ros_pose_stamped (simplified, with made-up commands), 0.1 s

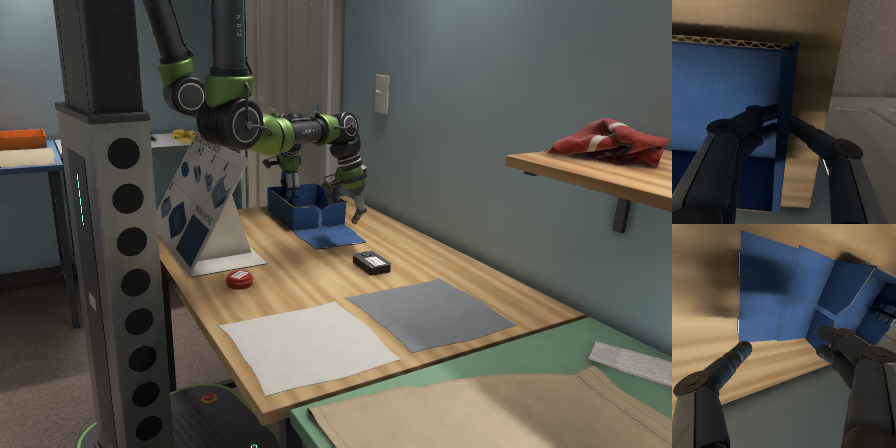R 453 -120 96, 22 45 -87, -10 89 43, 71, tips 0 -45 145, 12 44 146, -12 43 146. L 505 224 40, -1 -4 -100, 25 97 -4, 4, tips 0 10 143, 12 -11 145, -12 -10 145. Base. Camera -481 -1243 537, 60 74 -32, 78 -62 3
right_pose: {position: {x: 0.4530, y: -0.1202, z: 0.0959}, orientation: {x: -0.026, y: 0.966, z: 0.228, w: 0.118}}
right_gripper: {position: 0.0713}
right_thumb: {thumb_x: 0.0000, thumb_y: -0.0448, thumb_z: 0.1453}
right_index: {index_x: 0.0115, index_y: 0.0438, index_z: 0.1465}
right_middle: {middle_x: -0.0115, middle_y: 0.0434, middle_z: 0.1461}
left_pose: {position: {x: 0.5052, y: 0.2244, z: 0.0402}, orientation: {x: -0.127, y: -0.992, z: 0.019, w: 0.001}}
left_gripper: {position: 0.0035}
left_thumb: {thumb_x: 0.0000, thumb_y: 0.0101, thumb_z: 0.1427}
left_index: {index_x: 0.0115, index_y: -0.0107, index_z: 0.1450}
left_middle: {middle_x: -0.0115, middle_y: -0.0104, middle_z: 0.1448}
base: {forward: 0.0000, left: 0.0000, turn_left: 0.000}

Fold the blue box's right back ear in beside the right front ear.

right_pose: {position: {x: 0.4553, y: -0.1325, z: 0.0763}, orientation: {x: 0.069, y: 0.964, z: 0.230, w: 0.117}}
right_gripper: {position: 0.0716}
right_thumb: {thumb_x: 0.0000, thumb_y: -0.0444, thumb_z: 0.1453}
right_index: {index_x: 0.0115, index_y: 0.0441, index_z: 0.1465}
right_middle: {middle_x: -0.0115, middle_y: 0.0432, middle_z: 0.1462}
left_pose: {position: {x: 0.5050, y: 0.2251, z: 0.0395}, orientation: {x: -0.128, y: -0.992, z: 0.023, w: 0.002}}
left_gripper: {position: 0.0005}
left_thumb: {thumb_x: 0.0000, thumb_y: -0.0099, thumb_z: 0.1312}
left_index: {index_x: 0.0115, index_y: 0.0002, index_z: 0.1412}
left_middle: {middle_x: -0.0115, middle_y: 0.0011, middle_z: 0.1399}
base: {forward: 0.0000, left: 0.0001, turn_left: 0.000}
